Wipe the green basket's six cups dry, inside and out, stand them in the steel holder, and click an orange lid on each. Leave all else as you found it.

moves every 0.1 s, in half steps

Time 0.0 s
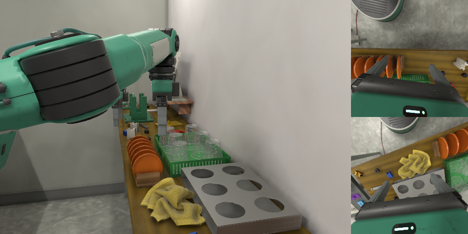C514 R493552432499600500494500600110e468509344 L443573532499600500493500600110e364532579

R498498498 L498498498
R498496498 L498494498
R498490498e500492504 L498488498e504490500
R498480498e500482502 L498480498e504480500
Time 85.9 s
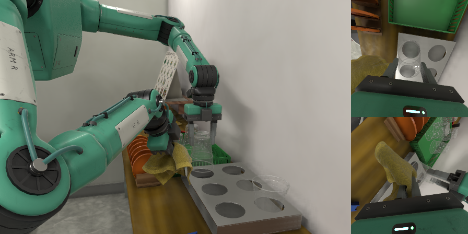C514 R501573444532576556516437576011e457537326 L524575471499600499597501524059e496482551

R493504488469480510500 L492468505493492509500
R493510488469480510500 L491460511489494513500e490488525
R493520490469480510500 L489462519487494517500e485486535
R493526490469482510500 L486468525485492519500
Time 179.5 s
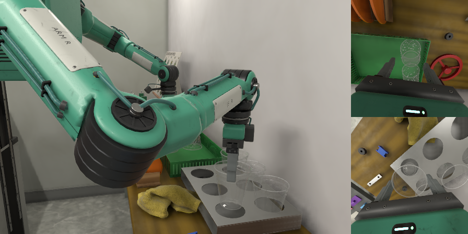C514 R537576416500600500527500596088e483529341 L494581557500600500485500599075e425489607

R498558498 L494554504500500500497
R498556498 L496542500
R498544500500498500500 L498524498500500498497
R498526498
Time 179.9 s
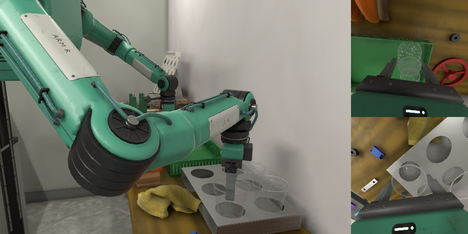C514 R537588416500600500526500597088e481532342 L493591558500600500485500599069e427493606

R498512498500500500517 L498500498500500500497
hold
L500498498500500500497
hold
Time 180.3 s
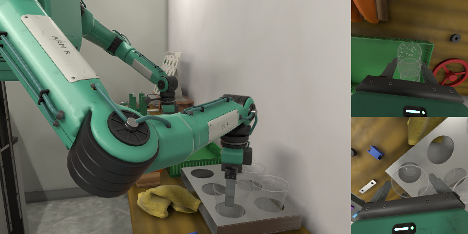C514 R537590416500600500526500597105e480533343 L493591558500600500485500599064e427493606

R498498498 L498498498500500500497
hold
R498496498
R498480498e508488495 L498496500502500500497
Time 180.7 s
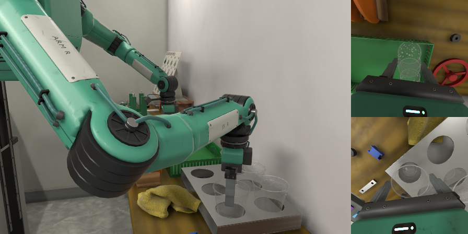C514 R537590416500600500526500597105e480533343 L493591558500600500485500599062e427493606

R496462498500500500497
R482442507500496500500
R463434519500490500497 L498498498500500500497
R438458535500482500500 L498498498
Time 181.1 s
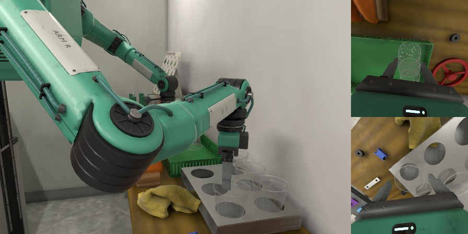C514 R533579418500600500522500597099e482530341 L493591558499600500485500599060e427493606

R417492548500474500497
R408510553500472500500
R408512553500472500497 L498496498
R409510551500474500500 L498480498
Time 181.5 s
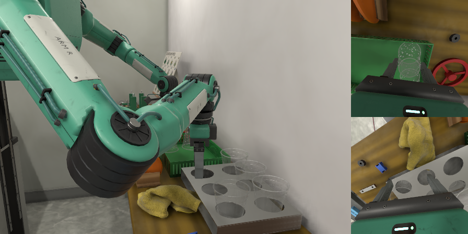C514 R514579429500600500502500600093e480534344 L493591558499600500485500599060e427493606

R413508548500474502497e498518526 L500458498
R432506537500480502500e502512522 L500428498
R458504523502488500497 L498402498
R479502510502494500500 L498392498
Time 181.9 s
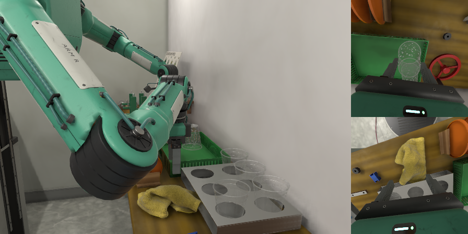C514 R500581438500600500487500599087e479537349 L493576558500600500485500599060e423487608

R492500501500498500497 L498396496
L498420498
R500498498500500500497 L500448498
L500474498
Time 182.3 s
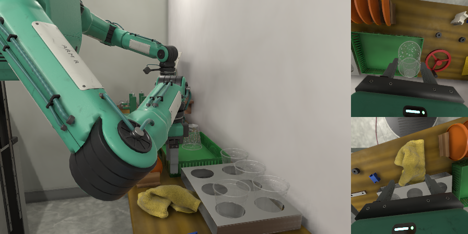C514 R499581438500600500486500599081e479538349 L493559558500600500485500599060e420482610

R498498498500500500497
L498498498
R498498498502500500497
hold
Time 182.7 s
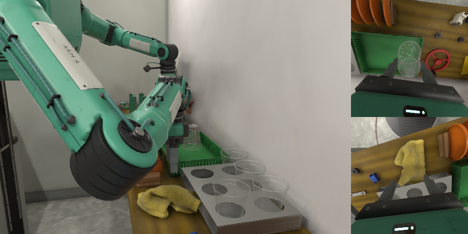C514 R499581438500600500486500599075e479538349 L493558558499600500485500599060e420482610

R498500498500500500497
hold
R500498498500500500497
hold
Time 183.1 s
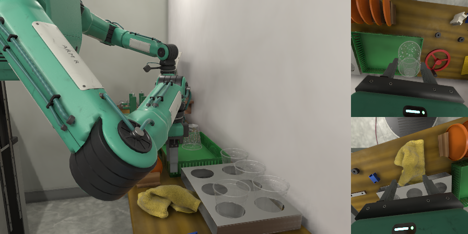C514 R499581438500600500486500599069e479538349 L493558558499600500485500599060e420482610

R498498496500500500497
hold
R498500498500500500497
hold
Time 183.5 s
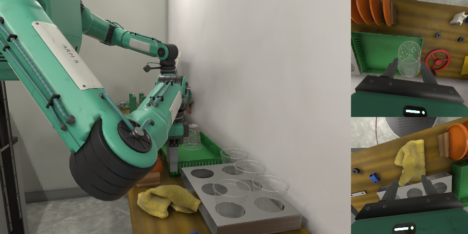C514 R499581438500600500486500599063e479538349 L493558558499600500485500599060e420482610

R498504498500500500492
R498518498
R498540498
R498564498
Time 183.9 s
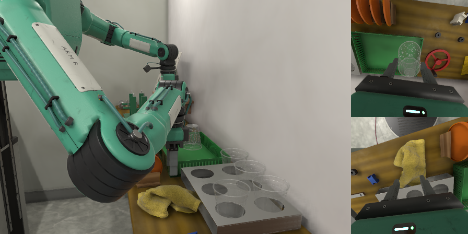C514 R499586438500600500486500599055e478539349 L493558558499600500485500599060e420482610

R498578498
R500576498
R500566498
R498558498
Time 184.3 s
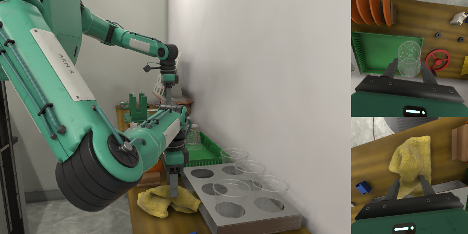C514 R499600438499600500486500599055e473543350 L493558558499600500485500599060e420482610

R498548498
R498534498e498504504
R498518498
R500506498
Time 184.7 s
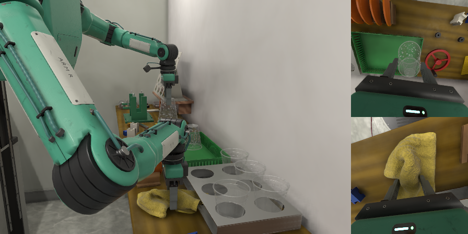C514 R499610438500600500486500599055e472544351 L493558558499600500485500599060e420482610

hold
hold
R498500496500500500490
R498500496500500500490
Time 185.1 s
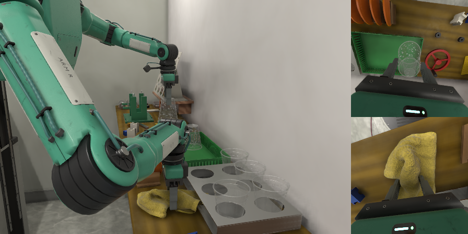C514 R499610438499600500486500599045e472544351 L493558558499600500485500599060e420482610

R498500498500500500490
R500500498500500500490
R500500498500500500490
R498500496500500498490
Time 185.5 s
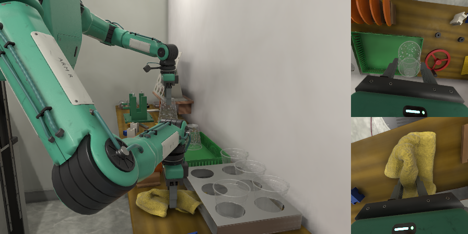C514 R499610438499600500486500599027e472544351 L493558558499600500485500599060e420482610

R498500498500500498490
R498500498500500500490
R500500498500500500490
R500500498500500500490
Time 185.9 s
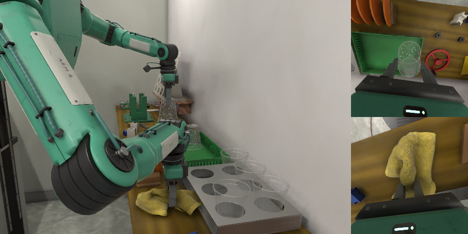C514 R499610438500600500486500599020e472544351 L493558558500600500485500599060e420482610

R498500498500500500490
R498500498500500500491
R498498498500498500491
R498498498500498500491
R500494498
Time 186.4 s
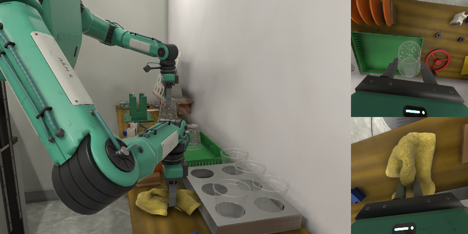C514 R499610438500600499486501599017e472544351 L493558558499600500485500599060e420482610

R500480498
R498460498
R498434498
R498416498
